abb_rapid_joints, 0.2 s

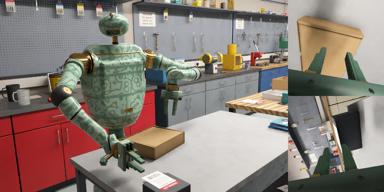R joints 70 43 -117 82 -23 -69 69, 620 -303 91, 99 -1 -12, -12 1 -99, 25. L joints 68 46 -76 128 103 -102 32, 355 124 164, 4 -20 -98, 98 19 0, 42. Torso joints 384. Base. Camera 1315 -855 525, -75 63 -19, 65 76 -4
T_ROB_R: MoveAbsJ [70.0,43.1,-117.4,82.1,-22.7,-69.0,68.8], vmax, fine, tool0;
T_ROB_R: g_MoveTo 25.1;
T_ROB_L: MoveAbsJ [68.4,45.5,-76.4,128.5,103.4,-102.0,32.1], vmax, fine, tool0;
T_ROB_L: g_MoveTo 42.3;
Set_torso [383.5];
Set_base [0.0,0.0,0.0];

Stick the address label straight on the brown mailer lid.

T_ROB_R: MoveAbsJ [67.1,37.5,-118.0,71.1,-27.0,-70.9,76.6], vmax, fine, tool0;
T_ROB_R: g_MoveTo 22.1;
T_ROB_L: MoveAbsJ [68.4,45.5,-76.4,128.4,103.5,-102.0,32.1], vmax, fine, tool0;
Set_base [0.2,0.0,0.0];
